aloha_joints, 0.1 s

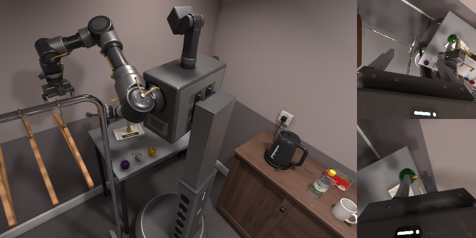R joints 47 -17 -86 62 21 -92 -8, 567 126 192, 68 -22 -70, 64 -29 71, 35. L joints 118 -21 120 100 67 22 -167, 536 339 411, 0 0 -100, 0 -100 0, 110. Torso joints 902. Base. Camera -407 685 1038, 45 -66 -60, -77 -63 10
[2.062, -0.365, 2.091, 1.753, 1.161, 0.391, -2.918, 1.00, 0.818, -0.293, -1.506, 1.085, 0.368, -1.600, -0.134, 0.31, 0.902, 0.000, 0.000, 0.000]

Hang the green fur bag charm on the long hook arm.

[2.062, -0.365, 2.092, 1.752, 1.162, 0.392, -2.917, 1.00, 0.820, -0.297, -1.502, 1.052, 0.358, -1.581, -0.135, 0.30, 0.902, 0.000, 0.000, 0.000]
